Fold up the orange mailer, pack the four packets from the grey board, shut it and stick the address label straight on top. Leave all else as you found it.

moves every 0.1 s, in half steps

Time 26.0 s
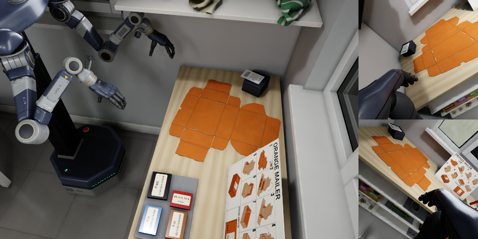C550 R418715459500600500599500485096t515488623i521606624m504606625r487607622l472604602e354699404 L471715547500600500401500515096t515512623i521394624m504394625r487393622l472396602e394720563

R498498502t500501500i500499500m500499500r500499500 L498498502
R516496512t500503501i500498501r500498500l500498501 L494502500
R544492525500502502500t500511503i500494502m500496501r500495500l500497502 L488510498
R563490535t500506501i500496501m500499500 L484514496
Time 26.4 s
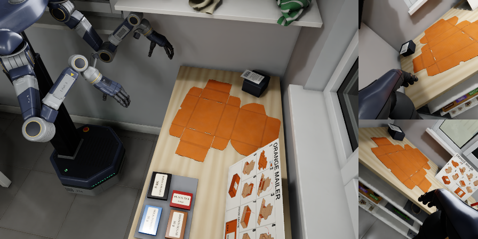C550 R425714463499600500599501484094t515494625i521602625m504604626r488603622l472602603e360698406 L469716546500600500401500515096t515512623i521394624m504394625r487393622l472396602e393721563

R567490539500502502500t500511502i500493502m500498500r500495500l500496502 L484514496
R565488537500502502500t500499499i500499499m500497499l500499501e570472529 L484514496
R565488537500502502500t500499499i500502499m500496500r500497500l500497501e564470529 L482514494
R565488537t500499499m500495500r500497500e561474535 L482512494
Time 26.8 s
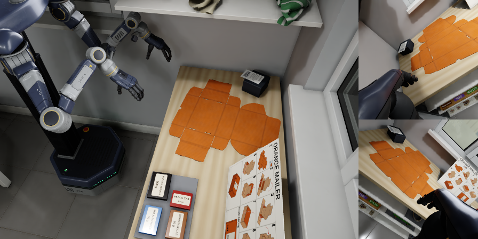C550 R440712471496600500598504483087t515497625i521596627m504601625r488599622l472598606e377692413 L466720545500600500401500515096t515512623i521394624m504394625r487393622l472396602e389723563

R565488537502502500500i500503498m500495500r500496500l500497502e557476537 L484514494
R565488535502504502500t500504500i500498498m500495500r500495500l500499501 L484512494
R565488535i500497498m500495500r500496500l500499500 L484512496
R565490537500502500500t500504500i500508498m500495500r500496500l500497501 L484514496
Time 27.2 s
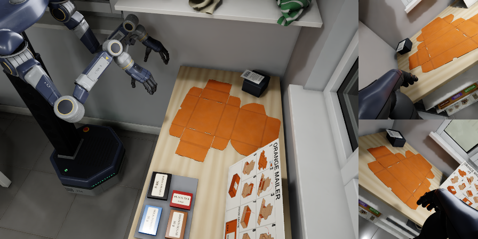C550 R455710479494600501598506481078t515500625i521592626m504595625r488594622l473593608e389686422 L463723544500600500401500515096t515512623i521394624m504394625r487393622l472396602e385726563

R565488537500502500500t500503500i500506499m500499500 L482514496
R565488537500502502500t500513501i500496501m500496500r500497500l499500500 L482514496
R565488535t500503500i500496500m500496500r500496500l499500500e539466551 L482514494
R565490535502502500500t500503500i500490500m500495500r500495500l500498500e535466551 L484512494
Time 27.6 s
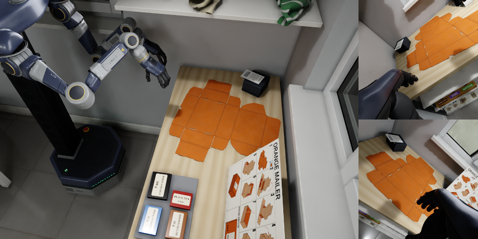C550 R471707487492600501598508479069t515508625i521594626m504590625r488590622l473589609e399680433 L459726543500600500401500515096t515512623i521394624m504394625r487393622l472396602e381728563

R563490535502502500500t500499499i500493499m500495500r500496500l500499500 L484512494
R544492525500502500500t500501500i500501500m500499500r500499500l500502499 L488510496
R518496510t500513499i500499500m500496499r500499500l499503499 L492504498
R502498500t500501500i500497500m500498500l499503499
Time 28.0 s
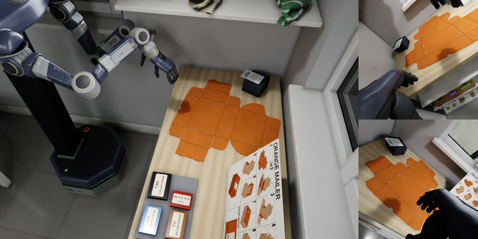C550 R479706492491600502597509478060t515513625i521590626m504586625r488587622l473585610e403675442 L457728542500600500401500515096t515512623i521394624m504394625r487393622l472396602e378729564

R496498498i500498499
Rt500494500i500498500
Ri500498500l499504499
hold
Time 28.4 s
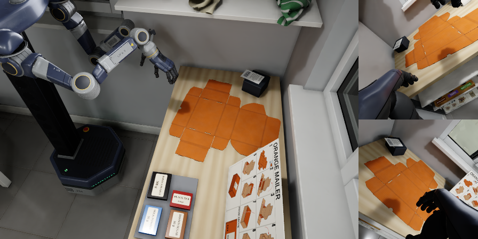C550 R479706491492600502597508478062t515509624i521586626m504585625r488587622l473586610e403675442 L457728542500600500401500515096t515512623i521394624m504394625r487393622l472396602e378729564

R496498500l499504499
Rl499504499
L498498500
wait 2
B501500500
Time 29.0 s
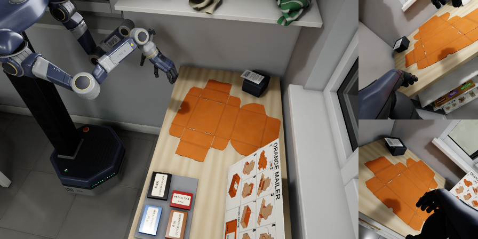C550 R478706491492600502597508478062t515509624i521585626m504585625r488587622l472590609e403675442 L457728542500600500401500515096t515512623i521394624m504394625r487393622l472396602e378729564

B506497498
B514493495
B523488491
B532484488
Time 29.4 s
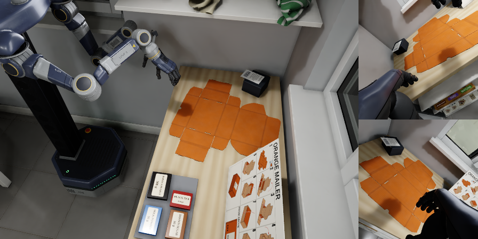C550 R483706486492600502597508477062t515509624i521585626m504585625r488586622l472590609e407675437 L462728537500600500401500517096t515512623i521394624m504394625r487393622l472396602e384729559

B539481486
B545478485
B548476483
B549475482
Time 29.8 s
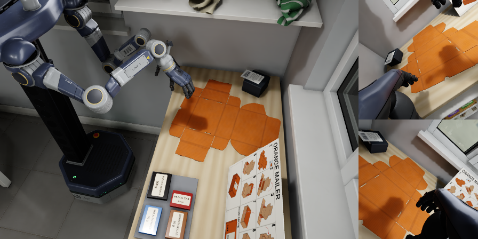C550 R499706465492600502596508472062t515509624i521585626m504585625r488586622l472590609e421675421 L481728517500600500402500521096t515512623i521394624m504394625r487393622l472396602e404729543

B549475482
B548476483
B544478484
B539481486
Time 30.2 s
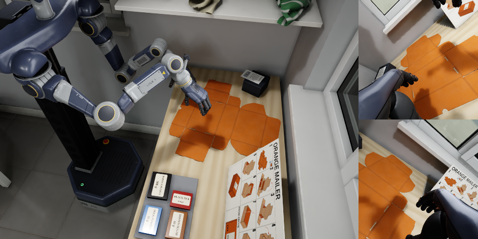C550 R515706441492600503594509467062t515509624i521585626m504585625r488586622l472590609e435675401 L500728494500600500404499527096t515512623i521394624m504394625r487393622l472396602e424729525

B532485488
B524489491
B515493495
hold
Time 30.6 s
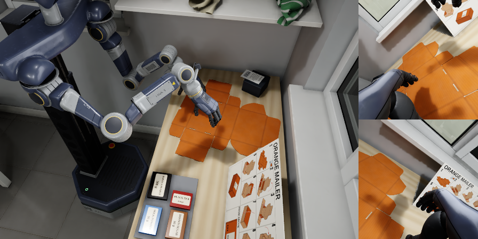C550 R523706428492600503593509465062t515509624i521585626m504585625r488586622l472590609e442675391 L510728481500600500404499529096t515512623i521394624m504394625r487393622l472396602e434729515

hold
hold
hold
hold
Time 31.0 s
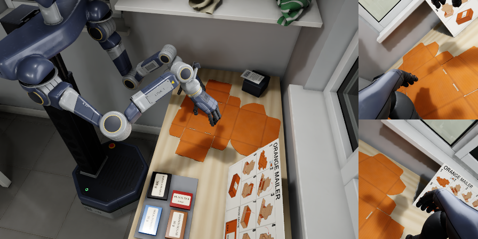C550 R523706429492600503593508464062t515509624i521585626m504585625r488586622l472590609e442675391 L509728482500600500404500529096t515512623i521394624m504394625r487393622l472396602e434729515

hold
hold
hold
hold
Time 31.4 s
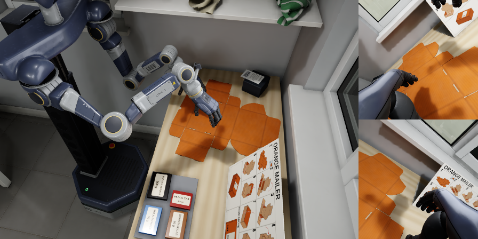C550 R523706429492600503593508464062t515509624i521585626m504585625r488586622l472590609e442675391 L510728482500600500404500529096t515512623i521394624m504394625r487393622l472396602e434729515

hold
R498500500
R498508500e500508502 L500506500e502506500
R498520500e500522502 L498520500e502520500
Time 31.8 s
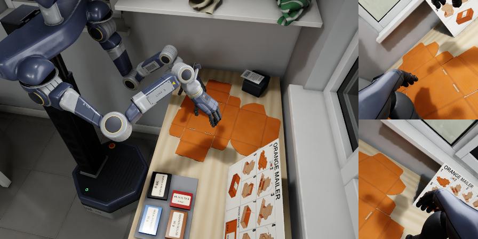C550 R523707429492600503593508464062t515509624i521585626m504585625r488586622l472590609e442676391 L510729482500600500404500529096t515512623i521394624m504394625r487393622l472396602e434730515

R498532500e500534502 L496534501e502534500
R498544500e500542502 L498544500e498542500
R498550500e500546502 L500550500e496542501
R498544500e500544502 L498544500e498540500
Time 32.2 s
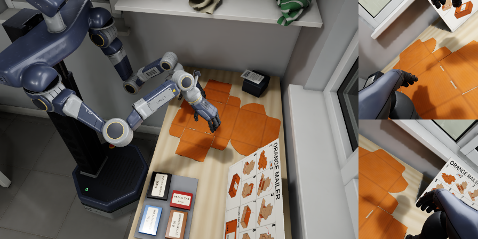C550 R523717429492600503593508465062t515509624i521585626m504585625r488586622l472590609e441685391 L510739482500600500404500529096t515512623i521394624m504394625r487393622l472396602e433739515

R496538501e500540502 L498538500e502538500
R496536501e500538502 L498536500e504538499
R498538498e500540502 L498538500e502540500
R498540498e500540502 L498540500e502540500
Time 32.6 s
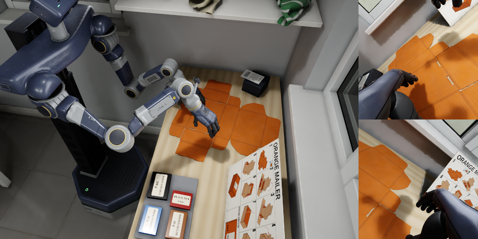C550 R523726429492600503593508464062t515509624i521585626m504585625r488586622l472590609e441694391 L510748482500600500404500529096t515512623i521394624m504394625r487393622l472396602e433748515

R498538500e500540502 L498538500e502540500
R498536500e500538502 L498538500e502538500
R498534500e502536502 L498534500e504538497
R498526500e502532502 L498526500e510536496
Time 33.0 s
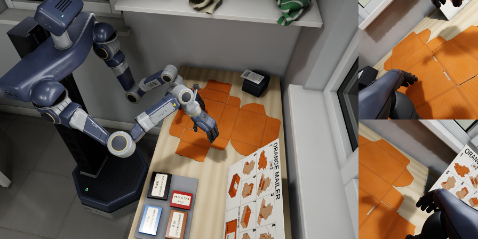C550 R523734429492600503593508465062t515509624i521585626m504585625r488586622l472590609e441703391 L510756482500600500404500529096t515512623i521394624m504394625r487393622l472396602e433757515

R498512500e502520502 L498512500e510522496
hold
hold
R496500501
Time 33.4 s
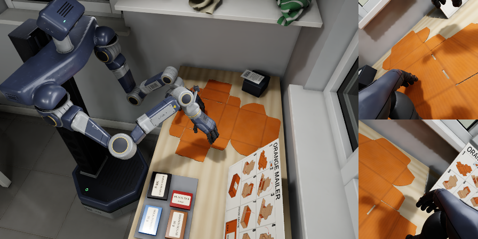C550 R523736429492600503593508464062t515509624i521585626m504585625r488586622l472590609e442705391 L510758482500600500404500529096t515512623i521394624m504394625r487393622l472396602e434759515

hold
hold
E511496
E531489
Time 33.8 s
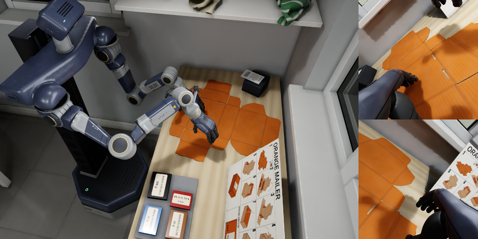C550 R523736429492600503593508464062t515509624i521585626m504585625r488586622l472590609e442705391 L510758482500600500404500529096t515512623i521394624m504394625r487393622l472396602e434759515

E550482
E552481
E536486
hold
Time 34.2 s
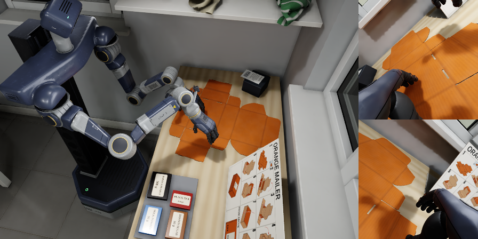C550 R523736429492600503593508464062t515509624i521585626m504585625r488586622l472590609e442705391 L510758482500600500404500529096t515512623i521394624m504394625r487393622l472396602e434759515

hold
hold
hold
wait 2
R498510500 L523494522t500499500r500503500l500502501
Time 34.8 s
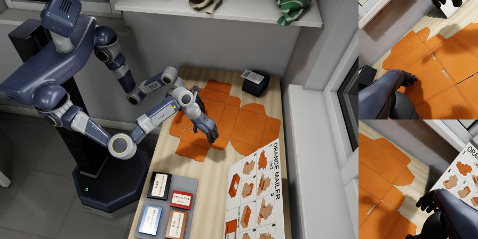C550 R523736429492600503593508464062t515509624i521585626m504585625r488586622l472590609e442705391 L510758482500600500404500529096t515512623i521394624m504394625r487393622l472396602e434759515

R500522500 L547488543500502502500t500493502i500504501m500502500r500505500l500503502
R500526500 L555486550t500497501i500503501m500503500r500503500l500502501
R500526498 L555486550502502502500t500489502i500504501r500504500l500503502
R500526498 L555486550502502502500t500480502i500507502m500505500r500503500
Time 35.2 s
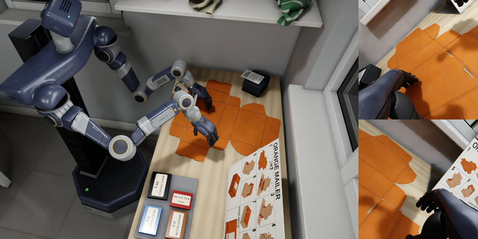C550 R524742429492600503593508465062t515509624i521585626m504585625r488586622l472590609e441708391 L521756492498600501405498531095t515507625i521398625m504396625r488398622l472399604e443755516

R498526498 L555486550502502502500t500496500i500506500m500505500r500505500l500503502
R498524498 L555486550m500505500r500504500
R500520498 L555486550500502502500t500506498m500505500r500505500l500504502
R502518500 L553486550i500502499m500505500r500504500l500502501
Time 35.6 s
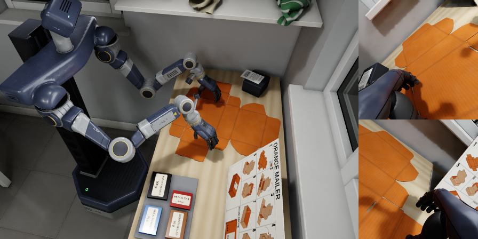C550 R524747428492600503593508465062t515509624i521585626m504585625r488586622l472590609e440711391 L534753504495600501406495532083t515501625i521404625m504402625r488403622l472404607e453749518

R500516500 L553486550502502500500t500495500i500503500m500502500r500505500l500503501
R500516498 L555486550502502500500t500482501i500511501m500505500
R500516498 L555484550t500495500i500506500m500505500r500505500l500503501
R500514498 L553484550502500502500m500505500l500502501
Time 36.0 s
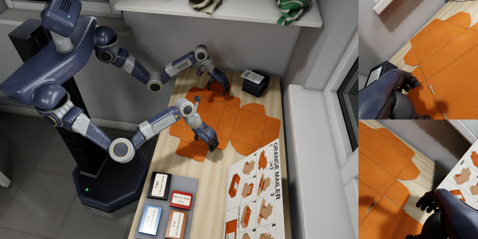C550 R525751428492600503593508464062t515509624i521585626m504585625r488586622l472590609e440713392 L547750515494600502406494533064t515489625i521412626m504408625r488408622l472407608e463740523

R500514498 L553486550502502502500t500501499m500501500r500505500l500504501
R500516498 L555486548t500488499i500506500m500504500
R500516500500498500500e502500502 L551490546500502500500t500499500i500502500m500501500r500503500l500503501
R500514500 L536510531t500494500i500506500m500504500
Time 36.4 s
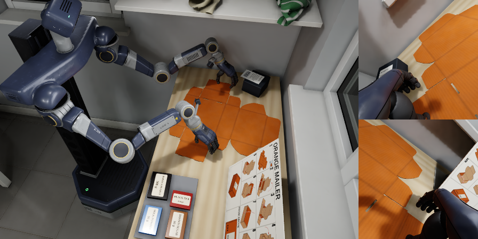C550 R525755428492600503593509465062t515509624i521585626m504585625r488586622l472590609e439714392 L559748526492600503407491535057t515486624i521416625m504411625r488413622l472411609e471728528

R500514496 L521534514t500506500i500499500m500503500
R500516496 L514548501
R500514498 L508550495502500500500
L502532494
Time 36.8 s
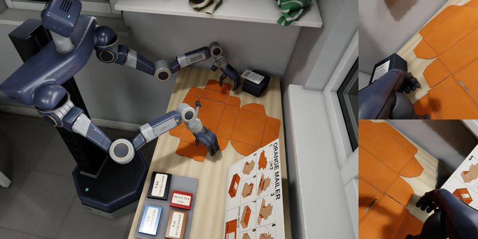C550 R526758428492600503593509465062t515509624i521585626m504585625r488586622l472590609e439715392 L563757528491600503407491535061t515491624i521415625m504414625r488414622l472412609e472728529

R498502500 Li500499500
L496498500
hold
hold
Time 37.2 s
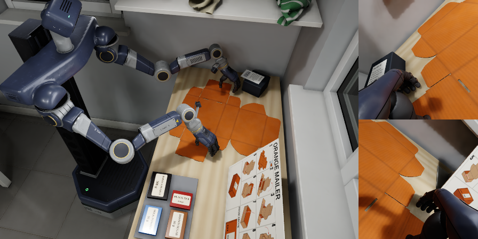C550 R526759428492600503593509465062t515509624i521585626m504585625r488586622l472590609e439716392 L563759528492600503407491535062t515491624i521415625m504414625r488414622l472412609e471728529

hold
L496496498
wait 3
R498500498 L496500500
R498504498 L496502500
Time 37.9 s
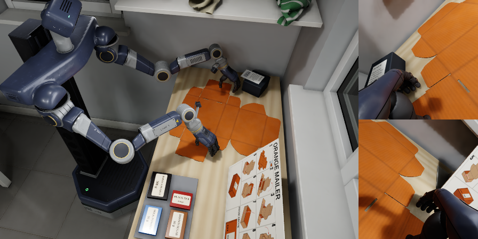C550 R526759428492600503593509465062t515509624i521585626m504585625r488586622l472590609e439716392 L563759527492600503407491535062t515491624i521415625m504414625r488414622l472412609e471728529

R498506500 L498506498
R498506500 L498506498
R498506500 L496506500
R496508500 L498506500
